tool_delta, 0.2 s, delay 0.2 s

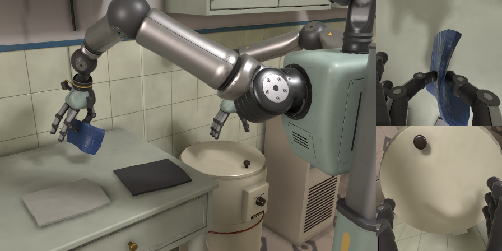R 174 543 1420, 0 100 0, -93 0 -37, 126, tips 0 -75 145, 23 74 147, 0 74 147, -23 74 147. L -357 428 1148, -21 96 17, 66 1 75, 5, tips 0 15 144, 23 -78 145, 0 -8 145, -23 -78 145. Camera 1393, 0 34 94, 100 0 0

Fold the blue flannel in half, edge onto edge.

R500500500 L500500500500500500495t500494497i500500499m500509496r500500500
